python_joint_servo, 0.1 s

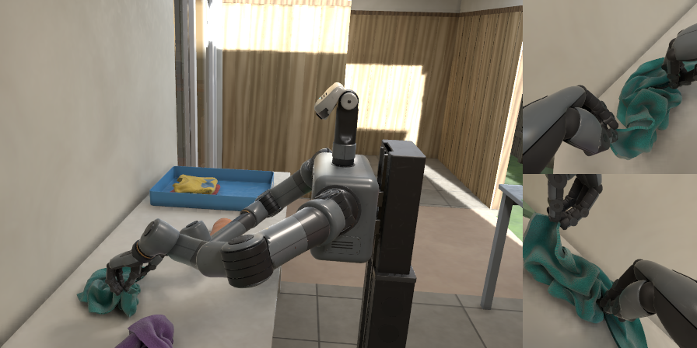R joints 41 31 -64 90 -12 -41 74, 657 31 852, 44 18 -88, 82 32 48, 0, tips 15 48 123, 24 53 126, 6 52 126, -13 47 121. L joints 62 72 -77 112 40 -47 67, 636 192 910, 10 -1 -100, -98 16 -10, 0, tips 17 -43 122, 25 -59 125, 6 -56 124, -13 -51 121. Torso joints 627. Base. Camera 153 1264 1605, 10 -95 -30, -99 -11 3
right.servo_j([0.707, 0.547, -1.115, 1.564, -0.206, -0.708, 1.292])
right.gripper.move(0.000)
right.move_thumb(0.015, 0.048, 0.123)
right.move_index(0.024, 0.053, 0.126)
right.move_middle(0.006, 0.052, 0.126)
right.move_ring(-0.013, 0.047, 0.121)
left.servo_j([1.077, 1.254, -1.348, 1.954, 0.700, -0.823, 1.167])
left.gripper.move(0.000)
left.move_thumb(0.017, -0.043, 0.122)
left.move_index(0.025, -0.059, 0.125)
left.move_middle(0.006, -0.056, 0.124)
left.move_ring(-0.013, -0.051, 0.121)
torso.move(0.627)
base.move(0.000, 0.000, 0.000)

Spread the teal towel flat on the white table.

right.servo_j([0.738, 0.568, -1.125, 1.604, -0.123, -0.754, 1.250])
right.move_thumb(0.022, 0.079, 0.106)
right.move_index(0.022, 0.030, 0.115)
right.move_middle(0.006, 0.040, 0.119)
right.move_ring(-0.012, 0.047, 0.121)
left.servo_j([1.075, 1.262, -1.346, 1.964, 0.699, -0.821, 1.166])
left.move_thumb(0.021, -0.071, 0.107)
left.move_index(0.023, -0.038, 0.116)
left.move_middle(0.006, -0.048, 0.120)
